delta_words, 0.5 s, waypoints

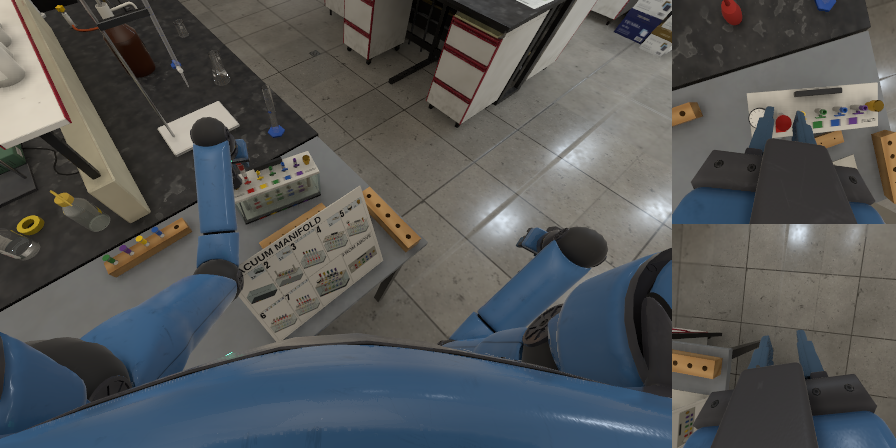R 507 660 295, 28 88 39, 81 0 -58, 36. L -289 638 560, -7 90 43, 98 -1 18, 29. Base. Camera 885, 0 88 48, 100 0 0

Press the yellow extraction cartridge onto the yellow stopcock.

R left 1 up 1 L left 20 up 50 near 10 B500500500
